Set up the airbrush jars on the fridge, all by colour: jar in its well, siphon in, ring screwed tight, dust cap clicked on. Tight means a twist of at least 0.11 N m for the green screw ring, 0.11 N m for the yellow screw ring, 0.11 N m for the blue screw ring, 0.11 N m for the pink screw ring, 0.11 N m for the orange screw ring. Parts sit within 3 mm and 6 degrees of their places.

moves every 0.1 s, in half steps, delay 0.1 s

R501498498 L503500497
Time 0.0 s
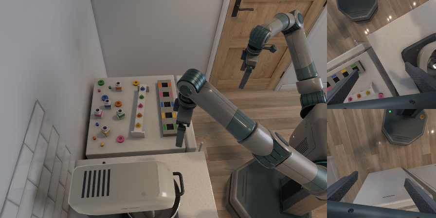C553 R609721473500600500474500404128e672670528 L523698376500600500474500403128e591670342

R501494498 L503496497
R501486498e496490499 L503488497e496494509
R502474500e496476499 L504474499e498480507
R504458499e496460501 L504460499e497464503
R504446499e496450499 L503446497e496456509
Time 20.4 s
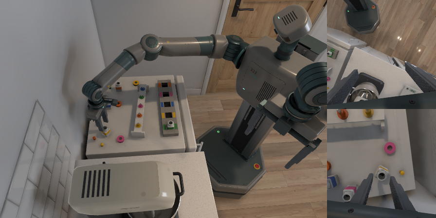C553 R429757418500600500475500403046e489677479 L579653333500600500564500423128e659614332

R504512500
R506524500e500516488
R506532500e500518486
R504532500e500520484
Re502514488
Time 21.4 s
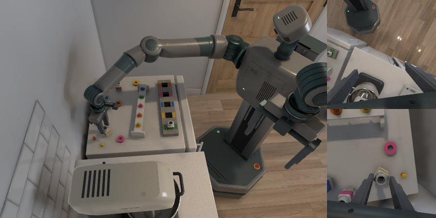C553 R430763418500600500475500403027e489679478 L579653333500600500564500423128e659614332

hold
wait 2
R502484502
R508468502500498500500
R524440508498496500500
R548422517500492500500
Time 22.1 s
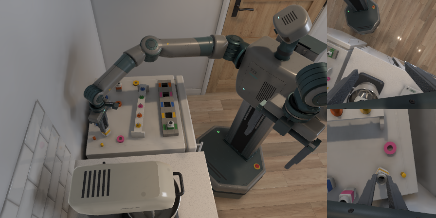C553 R430760418500600500475500403027e489676480 L579653333500600500564500423128e659614332

R576414525500486500500
R597422534500480500500
R613436538500476498500
R621450540500472498500e509452584
R625460540500472496500e513458580
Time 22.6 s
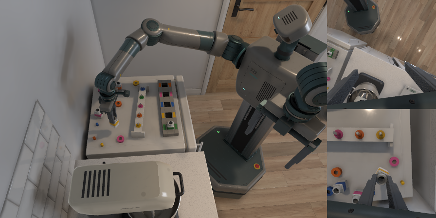C553 R450744424498600499489499401027e490663500 L579653333500600500564500423128e659614332

R629468542500472498500
R631474544502472496500
R631482544502472498500
R631488542502470498500
R631496542500470498500e511492550
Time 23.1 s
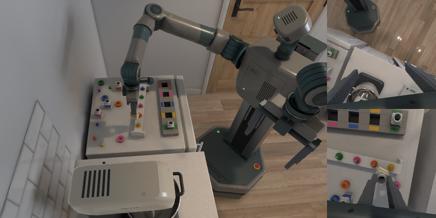C553 R477739433498600499510500400027e493657516 L579653333500600500564500423128e659614332

R631502542500470496500e511492542
R629510544500472496500
R627524542502472498500
R621536540502472498500
R603550534502474498500
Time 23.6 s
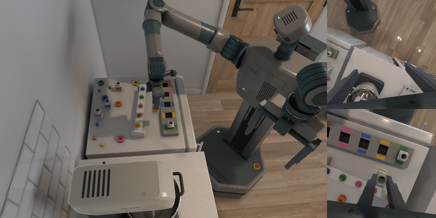C553 R503742441499600499531500405027e495657524 L579653333500600500564500423128e659614332

R580558527500478498500e494518496
R550554517500482498500e492518490
R528542508500488498500
R514524504
R506510502
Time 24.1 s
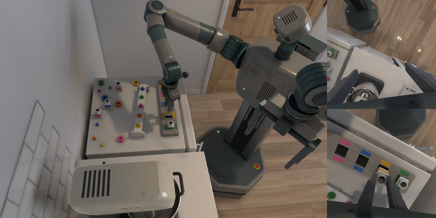C553 R514753445500600500542500409027e493661524 L579653333500600500564500423128e659614332

hold
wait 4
R502500500
hold
hold
R500498500
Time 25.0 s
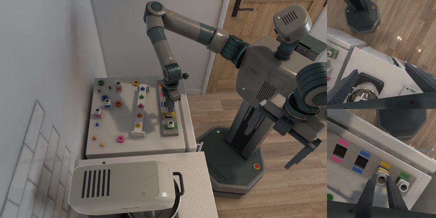C553 R514753445500600500542500409027e493661524 L579653333500600500564500423128e659614332

hold
hold
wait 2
R502502500
R502506502500498500500
R502510502
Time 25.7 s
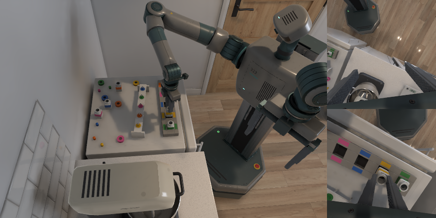C553 R514754445500600500542500409027e493662524 L579653333500600500564500423128e659614332

R502512502
R502512500
R502512500
R502512500
R502512500
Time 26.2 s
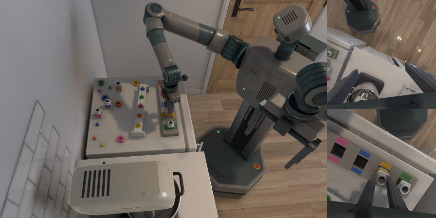C553 R514757445500600500543500410027e493663523 L579653333500600500564500423128e659614332

R502512500
R502512500
R502512502
R504512502
R504510500
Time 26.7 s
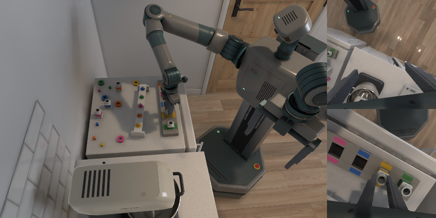C553 R514760445500600500543500410027e492665523 L579653333500600500564500423128e659614332

hold
hold
hold
R502500500
R502498500500500500514
hold
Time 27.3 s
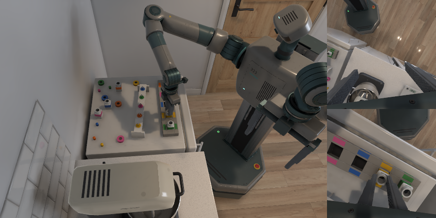C553 R514760445500600500543500410028e492665522 L579653333500600500564500423128e659614332

hold
hold
R502496502
R502486502
R498472502
R484458504
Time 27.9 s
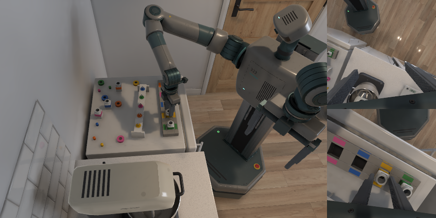C553 R514759445500600500543500410041e492664523 L579653333500600500564500423128e659614332

R464450507500502500500e512480526
R432452515500506500500e513486538
R404460520500510500500e513496542
R384472526500512500500e509510538
R376480526500514500505e507510532
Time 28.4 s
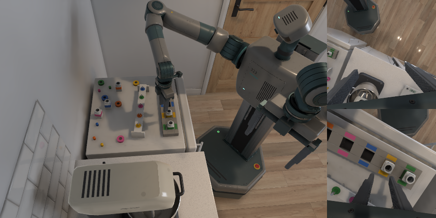C553 R501750447500600499540499408041e495663531 L579653333500600500564500423128e659614332

R376486526500514502500
R376490526500514502500
R376492526502514502500
R373496528502516502500
R374498526500516502500
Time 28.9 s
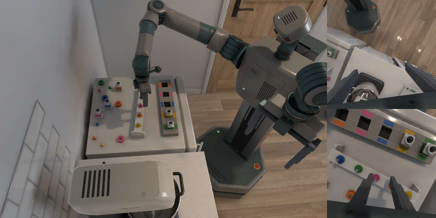C553 R474748453501600499530499405046e495666534 L579653333500600500564500423128e659614332

R374502526500516502500e490506476
R374506526500514504500
R374508526500514504500
R376514526502514504500
R380518524502516502500
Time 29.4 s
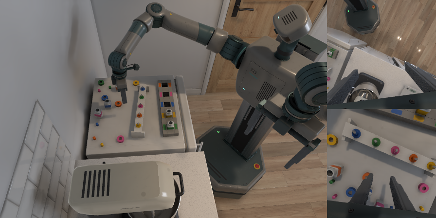C553 R444750459501600499518499402046e493668529 L579653333500600500564500423128e659614332

R394524522502514502500
R412528516500512504500
R440530511500510504500
R464526505
R486516502
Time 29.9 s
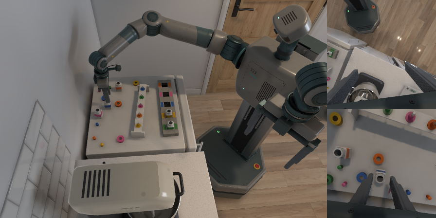C553 R427755463501600500510499400046e490673519 L578653333500600500564500423128e659614332

hold
hold
hold
hold
hold
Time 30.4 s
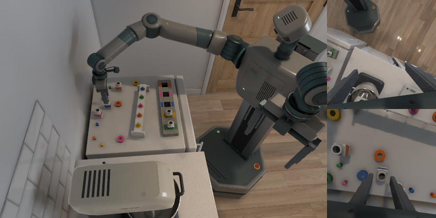C553 R426757463500600500509500400046e489674519 L579653333500600500564500423128e659614332

hold
R504496498
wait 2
R504510498
R504524498e496510488
R504532500e496512488
R504530500e496512488
R504520500
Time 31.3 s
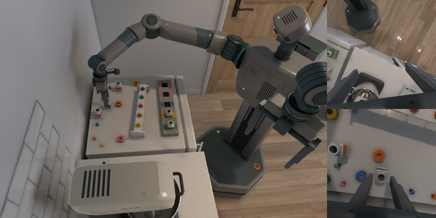C553 R426762463500600500509500400046e489675518 L578653333500600500564500423128e659614332

hold
R504500500
R504498500500500500471
hold
hold
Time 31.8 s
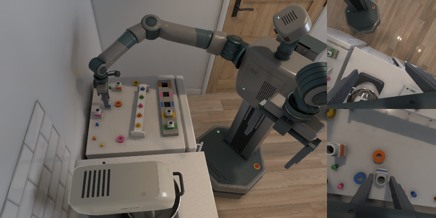C553 R426763463500600500509500400027e489676518 L579653333500600500564500423128e659614332

hold
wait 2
R504484500
R508468500
R524440500
R546422503
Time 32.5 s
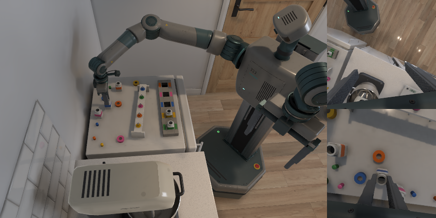C553 R427760463500600500509500400027e490674520 L578653333500600500564500423128e659614332

R576416503
R600422504e523460560
R616436504e527464564
R624448502
R630460502
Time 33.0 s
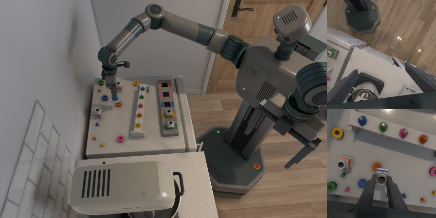C553 R444745463499600499509500400027e495666534 L579653333500600500564500423128e659614332

R632468502
R634474504
R636480504e519496542
R636488504e517496536
R636494502500498498500e514496526
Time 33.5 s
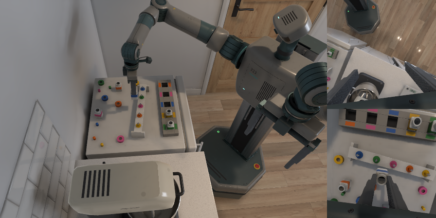C553 R474739464499600499509500400027e500665545 L579653333500600500564500423128e659614332

R636502504e512498520
R634512502
R632524504
R626536504
R606550502e488528492
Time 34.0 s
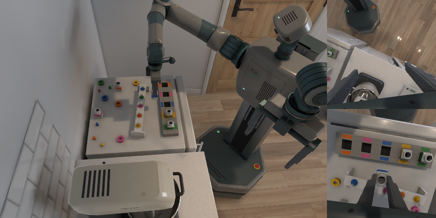C553 R499741464498600499510500401027e502665549 L579653333500600500564500423128e659614332

R582558501
R550554501
R528540500
R512522500
hold
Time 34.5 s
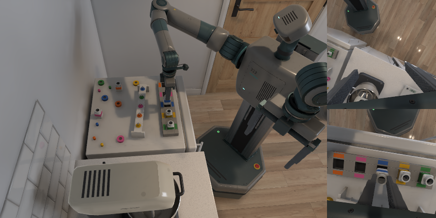C553 R512752464500600500510500401027e500670547 L578653333500600500564500423128e659614332

R504502500
hold
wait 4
R500498502
hold
hold
